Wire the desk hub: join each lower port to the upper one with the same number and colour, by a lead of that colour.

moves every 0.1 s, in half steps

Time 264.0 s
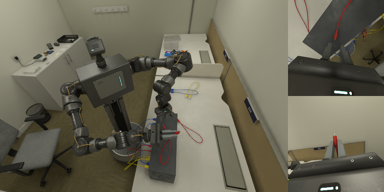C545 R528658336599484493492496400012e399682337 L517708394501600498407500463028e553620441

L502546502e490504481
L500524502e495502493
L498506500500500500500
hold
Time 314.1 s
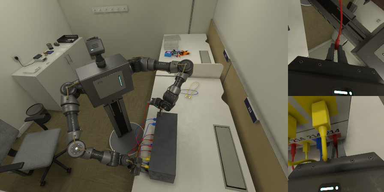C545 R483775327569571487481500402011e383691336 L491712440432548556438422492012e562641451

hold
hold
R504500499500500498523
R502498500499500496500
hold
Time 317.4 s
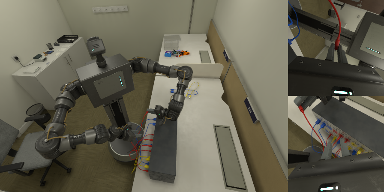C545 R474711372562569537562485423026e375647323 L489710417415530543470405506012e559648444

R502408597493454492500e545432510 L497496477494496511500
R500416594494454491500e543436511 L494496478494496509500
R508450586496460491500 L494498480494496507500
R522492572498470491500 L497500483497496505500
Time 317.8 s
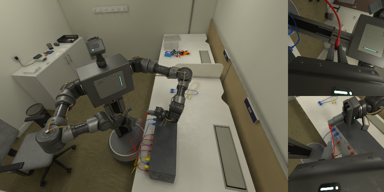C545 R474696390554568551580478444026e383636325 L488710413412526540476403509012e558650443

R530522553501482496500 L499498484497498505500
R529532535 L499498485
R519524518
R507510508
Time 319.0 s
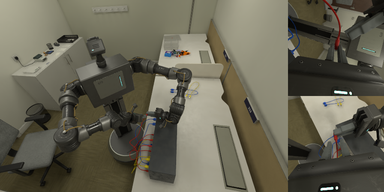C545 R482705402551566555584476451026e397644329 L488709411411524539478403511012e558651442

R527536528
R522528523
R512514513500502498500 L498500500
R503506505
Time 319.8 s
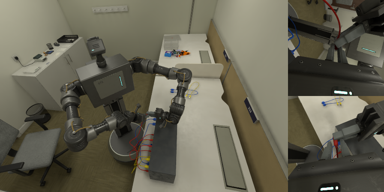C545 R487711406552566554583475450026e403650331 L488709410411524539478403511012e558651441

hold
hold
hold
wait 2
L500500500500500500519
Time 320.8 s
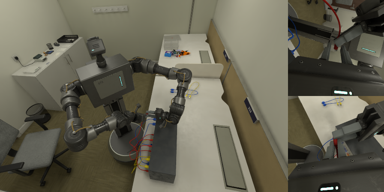C545 R487711407552566554583475450012e403650331 L488709410411524539478403510031e558651441

L524492491
L545488481500496498500
L558490476502484488500
R500502500 L561498482509468477500
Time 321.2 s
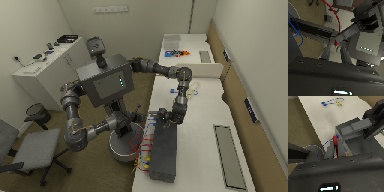C545 R487711406552566554583475450012e403650331 L495708407410526536476403509031e557647441

R502510498500502502500 L564510499515454468500
R502520498499506504500 L564520518519446467500
R503528497499512506500 L565526530521442470500
R502536492499516506500 L564530536522442472500
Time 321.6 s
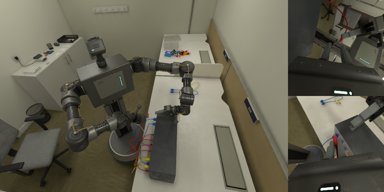C545 R487713406552567553582477448012e403652332 L505710408409540514458410490031e566650464

R499540487499522506500e503516503 L563532542525440477500
R497542485500526508500e502520502 L562532546526440481500
R493540486502530509500e501522504 L563532550526440485500
R491540486502534509500e497530503 L566532555527440489500
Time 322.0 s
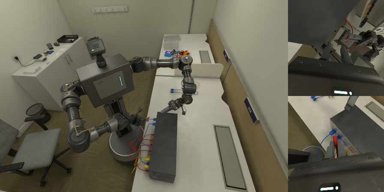C545 R487722404557570544573481435012e404656332 L519717418418555483457422454031e568652490

R489534483501536506500 L565532561528440494500
R487530483503536507500 L566532563529440496500
R485526485503534507500 L564532565529442496500
R483524484505536505500 L566530565529442498500
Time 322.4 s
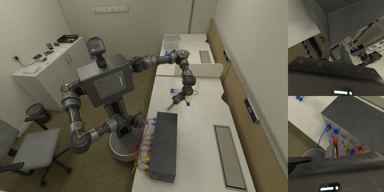C545 R485728401562572531557485419012e402661332 L532723430431563464478435427031e565652512

R483522484505536505500 L567532569530442502500
R483520482505536503500 L567530569530444504500
R481516484506536501500 L568530574532444505500
R481516484506536501500 L568528574532444505500
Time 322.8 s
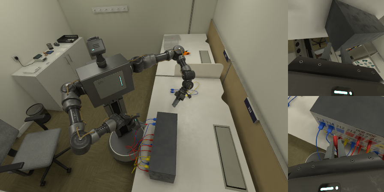C545 R482732398566573519539489409012e401665333 L543729441443569455506449414031e559650527

R481514484506536501500 L568528576534446505500
R481514484506536499500e507510508 L567526578533446507500
R483512484507536497500e507512508 L569526580536448506500
R485512483507536497500 L568528582536448506500
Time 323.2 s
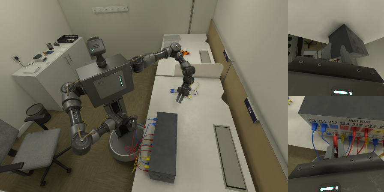C545 R478735395569572506516493401012e401668333 L557734456458577452541469414031e554648536

R487512485507536497500 L568526582538450504500e486500517
R489512485507536497500 L570526586540452502500e491502512
R494512489507532495500 L572524587541454499500
R504512491505528495500 L573524591544456495500
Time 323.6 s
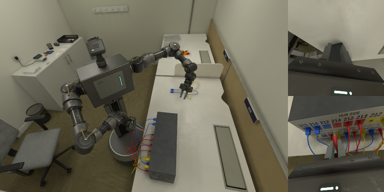C545 R476737392570571491489498401012e405670336 L572740475472589463571493430031e552647539

R514520493 L573524591547460492500
R522524492 L573524589548464488500
R526530491500502500500 L573528589551470480500
R528528494 L571532589552476474500
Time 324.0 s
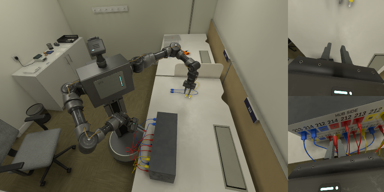C545 R479741390570570487482499402012e406675338 L584744490483597483585505448031e554648536

R528528496 L568544584552486468500
R528528496 L561556576548494465500
R528526496 L547570559537502469500
R525524497 L529578539525506479500
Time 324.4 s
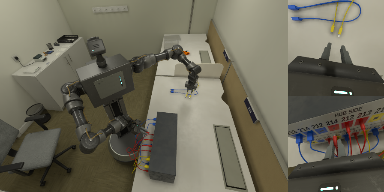C545 R485747389570570487482500402012e406678339 L597754507505598517590502458031e558651530

R521522496 L515574524
R515516497 L507558514
R509508498 L503532507
hold
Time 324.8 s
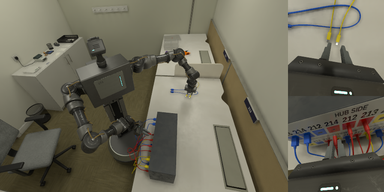C545 R488751389570570487482500402012e407680341 L600766511510597522590501456031e560655524

hold
hold
L500500500
R504500499
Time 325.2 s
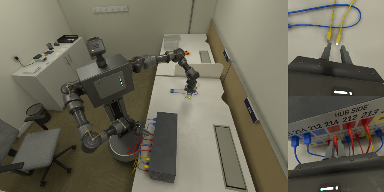C545 R488750389571570487482500402012e407680341 L600766511510597522590500456031e560655524

R513502497
R522502494
R526500495502500500500
R526500495
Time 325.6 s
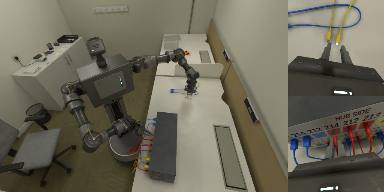C545 R491751388570570487482500402012e409680341 L600766511510597522590500456031e560655524

R524500495 L500500498
R524500495 L500500500
R523500497
R519500498 L502502500
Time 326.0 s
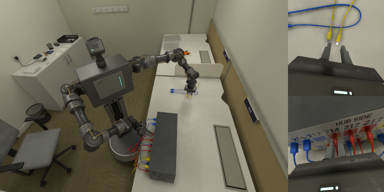C545 R494751387570570487482500402012e411680342 L599766511511597522590500455031e560655524

R517500497
R519502498
R521502496
R523502497
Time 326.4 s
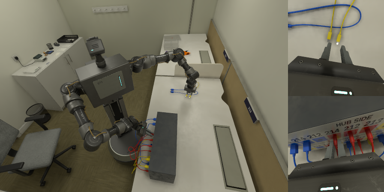C545 R495751387570570487482500402012e411680343 L599765511511597522590500455031e560655524

R526502495
R528502496
hold
hold
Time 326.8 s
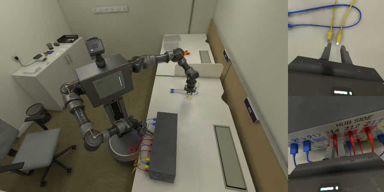C545 R495751387569571487482500402012e411679343 L599765511511597522590500455031e560655524

hold
R504502499500500498523
R502502500
R500502502498500498500
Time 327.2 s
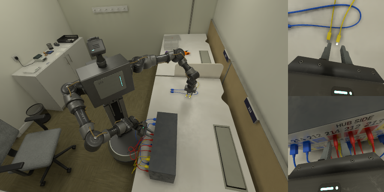C545 R495751387570571487482500402029e411680342 L600766511510597522590500456031e560655524

R498500502
R492498500 L496496499
L497496497
hold
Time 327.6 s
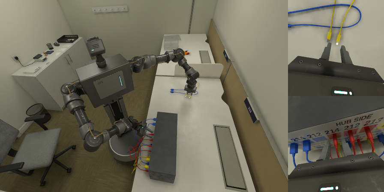C545 R494751387570570487481500402035e411680342 L599766511510597522590500456031e560655524

L502502498
hold
R500498500
L498498502
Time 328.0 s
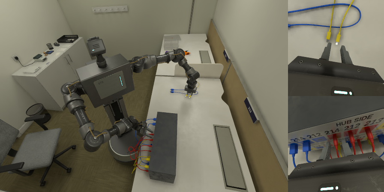C545 R495751387570570487482500402035e410680342 L600766511510597522590500455031e560655524

L497498503
hold
R498498502 L502504502
R483482505 L504520499500502498500
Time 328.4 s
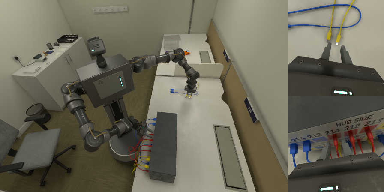C545 R495751387570570487482500402035e410680342 L600766511510597522590500455031e560655524

R461466508 L509538498500506498500
R440450512 L510554500502506498500
R426448513 L511560504
R430454512 L509554506500502500500
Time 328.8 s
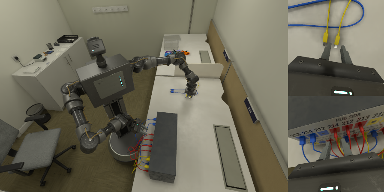C545 R483741390570570487482500402035e407677339 L602777511512597522588500453031e562660519

R443468508 L506544509
R468482506 L503524507
L502510502
hold
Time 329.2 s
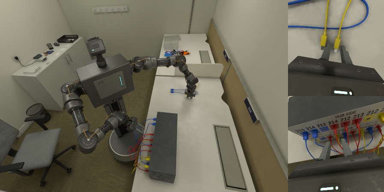C545 R477738391570570487481500402035e406675338 L603781513512597522588500452031e562664516

hold
hold
L500500500500502500469
hold
hold
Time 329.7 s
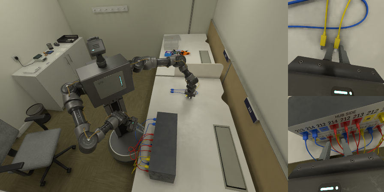C545 R477738390570570487481500402035e406675338 L603781512512597522588500452019e562664516

hold
hold
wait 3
L504468499476492480500
L509430498455486464500
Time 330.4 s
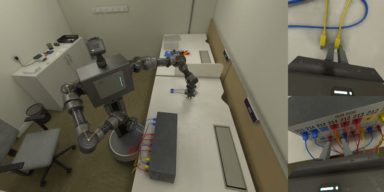C545 R477738390570570487481500402035e406675338 L603781512512597521588499452013e561663518

L507388504448482464500
L505370503454484476500
L506356509449482479500e420404616
L506348518438482475500e397408621
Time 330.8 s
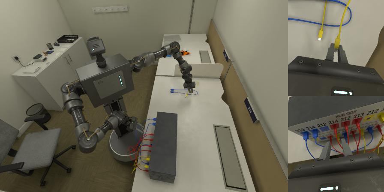C545 R477738391570570487481500402035e406675338 L604761513532595494589468467013e550643542

L499344533432486475500e378424621
Re500496498 L492344545431492477500e376440603
L492348549437496487500e386460582
R498500500 L494352550442498496500e399468562
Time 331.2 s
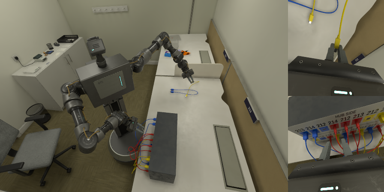C545 R477738391570570487481500402035e406674338 L604729520547576456584446496013e527630562

L502352547447498507500
L506356548454498517500
L512358548460496524500
L515362546465494529500
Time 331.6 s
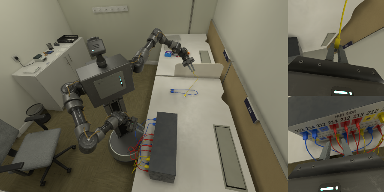C545 R477738390570570487481500402035e406674338 L605701529543563435588455514013e515625568

L516366542469490528500
L514370538472488525500
L514372532474486517500
L510372529475488511500
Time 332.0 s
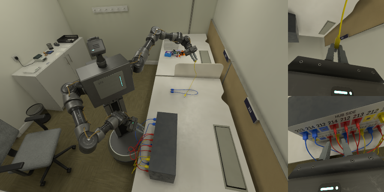C545 R477738390570570487481500402035e406674338 L608676537538557427593474528013e513621568

L504376528476490505500
L499376526477492501500
L495378525477496495500
L491376525473502490500
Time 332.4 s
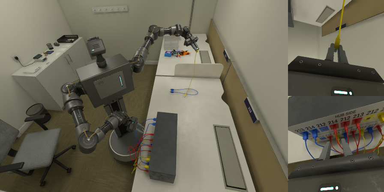C545 R477738390570570487481500402035e406674338 L608652542541546421591481536013e510618569

L489378524472508486500
L487380522471510484500
L488382520473512484500
L490382516476510487500
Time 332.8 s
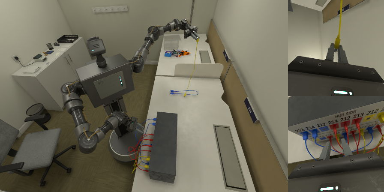C545 R477738391570570487481500402035e406674338 L605628547540527412591478535013e511621569

L494384511483508492500
L497392505487504495500
L500410502492502500500
L502432498495498503500
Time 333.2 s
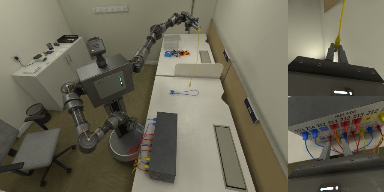C545 R477738390570570487481500402035e406674338 L605610549537518409592478533013e517616564

L504462499
hold
L500498500
hold
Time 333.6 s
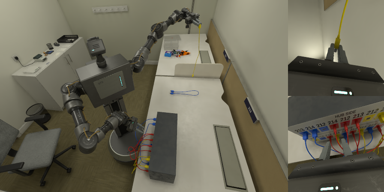C545 R477738390570570487481500402035e406674338 L605603549538517409592480535013e519614562

hold
hold
hold
hold
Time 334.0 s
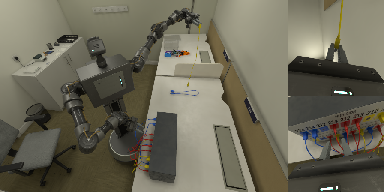C545 R477738390570570487481500402035e406674338 L605603548538517409592480534013e519614562

hold
hold
hold
hold
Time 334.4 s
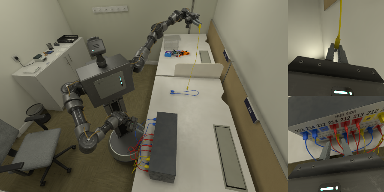C545 R477738390570570487481500402035e406674338 L605603549538517409592480535013e519614562

hold
hold
hold
hold
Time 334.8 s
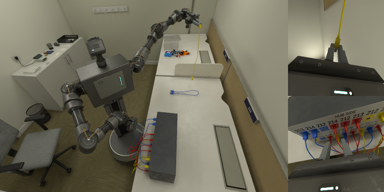C545 R477738390570570487481500402035e406674338 L605603549538517409592480535013e519614562

hold
R500500500500500500494 L490500481495502497500
L478500459487506493500
L466500429481510494500
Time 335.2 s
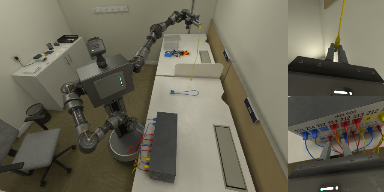C545 R477738390570570487481500402029e406674338 L604604545537513408592480534013e515616565

L460498408480514498500
L458502391476520499500
L457504383471526500500
L461506377469530500500e518608510
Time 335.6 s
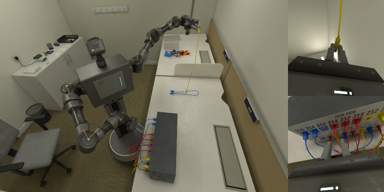C545 R477738390570570487481500402029e406674338 L596604526526498403595483526013e510631572

L461504373473532502500e535600497
L461504367479532504500
L460500361485532505500
L461500355493530505500
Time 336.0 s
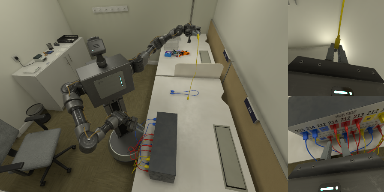C545 R477738391570570487481500402029e406674338 L589605501506483402599488508013e518648569

L464500351497528505500
L464500351501526504500
L463498349503524505500
L461498347507524504500
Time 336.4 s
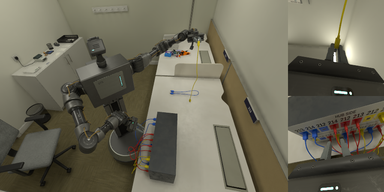C545 R477738390570570487481500402029e406674338 L582605472489483402599491491013e531652561

L459498344510524502500
L460498342512524501500
L459496344514524501500
L462496351516524501500
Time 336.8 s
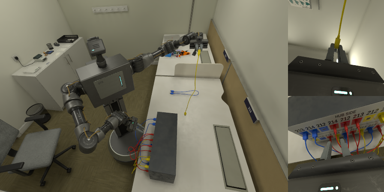C545 R477738390570570487481500402029e406674338 L575604442473490404596493474013e546647547

L460496359518524502500
L451494373520524500500
L436488388521524498500
L410480405521524496500
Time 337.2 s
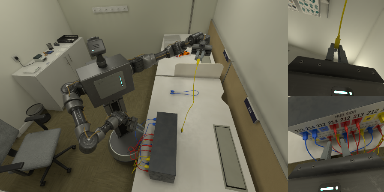C545 R477738390570570487481500402029e406674338 L566603417458502409591498458013e560641525

L383470416521522496500
L367456431518522492500e522446405
L365440441512524484500e514432405
L387426454503526476500
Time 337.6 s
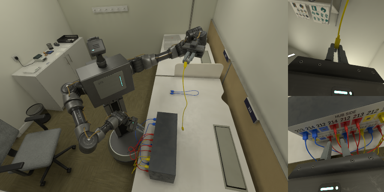C545 R477738390570570487481500402029e406674338 L542596403445515418583499444013e565631506

R500498498 L413418465498526473500
R508488490502498498500 L439416479491530465500
R518476475507494497500 L453420490488534459500
R530458457511492494500 L461426502487536454500
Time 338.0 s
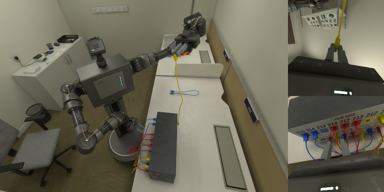C545 R478737389571570488482501402029e403673336 L530582398436524427571483431013e562612489

R539442443514488491500 L461430508486536450500
R544432436517484489500 L461444518481536443500
R547426430519482488500 L464462527473534435500
R547424432521482486500e442460473 L469508532466532429500
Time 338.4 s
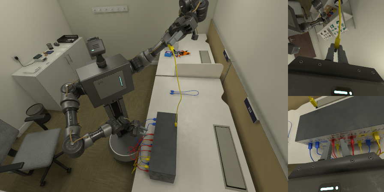C545 R486727378575567501491511401029e391666329 L522570399431541441541455421013e546585485

R544428438519482486500 L475556531460530428500e497502561
R541432441519482488500 L483600523456528429500e536552569
R539438443519482488500 L491622514454528429500
R534438444519482488500 L493642505454528429500
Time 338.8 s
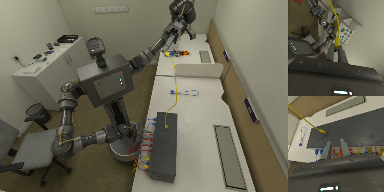C545 R495711365579558520505526404029e383660326 L517585405445557439491423436013e549590497

R528438445519482488500 L491650494456528427500
R523434441519482490500 L492660482460530428500
R523430438519482488500 L496668469464534427500e529556516
R523430439519482488500 L507662457471540426500e522536494
